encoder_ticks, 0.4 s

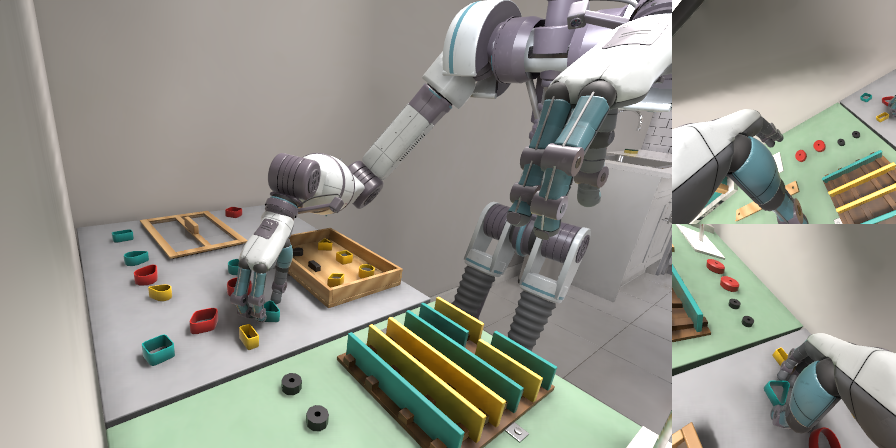R joints 34 26 -28 101 29 -71 8, 690 -134 28, 0 0 -100, 92 40 0, 42, tips 21 27 153, 34 89 155, 9 89 154. L joints 58 61 -35 128 52 -90 50, 598 280 333, 0 0 -100, -100 0 0, 119, tips 22 14 152, 30 -130 154, 6 -130 154. Torso joints 547. Base. Camera 991 404 416, -61 -72 -34, -78 63 7
2433,2345,1730,3201,2377,1242,2140,42,21,27,153,34,89,155,9,89,154,2706,2739,1645,3506,2644,1021,2613,119,22,14,152,30,-130,154,6,-130,154,547,0,0,2048

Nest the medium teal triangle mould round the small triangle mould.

2430,2345,1730,3198,2376,1248,2139,34,21,31,153,34,85,155,9,85,154,2706,2739,1645,3506,2644,1021,2612,119,22,14,152,30,-130,154,6,-130,154,547,0,0,2048
